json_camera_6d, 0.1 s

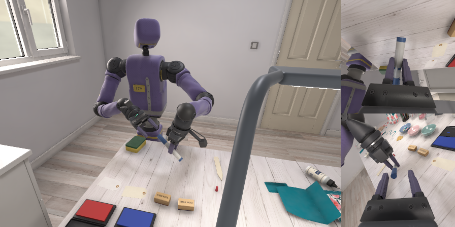R -81 67 735, 68 59 -43, -73 57 -39, 44. L 8 140 724, -25 81 52, -56 32 -77, 16. Camera 1290, 3 -91 -41
{"right": {"position": [-0.081, 0.067, 0.735], "rotation": [-0.019, -0.580, -0.815, -0.728, 0.566, -0.386], "gripper": 0.044}, "left": {"position": [0.008, 0.140, 0.724], "rotation": [0.790, 0.486, -0.373, -0.558, 0.317, -0.767], "gripper": 0.016}}

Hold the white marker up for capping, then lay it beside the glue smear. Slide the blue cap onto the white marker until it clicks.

{"right": {"position": [-0.108, 0.051, 0.742], "rotation": [0.061, -0.513, -0.856, -0.783, 0.507, -0.360], "gripper": 0.044}, "left": {"position": [0.038, 0.148, 0.743], "rotation": [0.784, 0.379, -0.492, -0.607, 0.297, -0.737], "gripper": 0.000}}
